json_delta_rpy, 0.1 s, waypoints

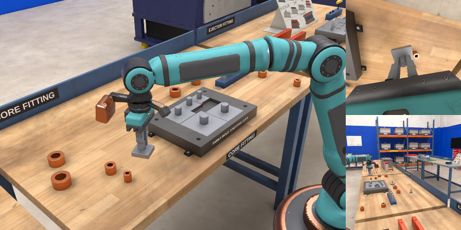R 524 620 977, -2 3 -100, -41 91 3, 17. Camera -150 1231 1619, 57 -64 -51, -75 -66 -2

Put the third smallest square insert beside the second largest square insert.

{"arm": {"position": {"x": 16.7, "y": -117.0, "z": 9.5}, "rotation": {"roll": 1.1, "pitch": 0.2, "yaw": -6.6}, "grip": 0.00}}
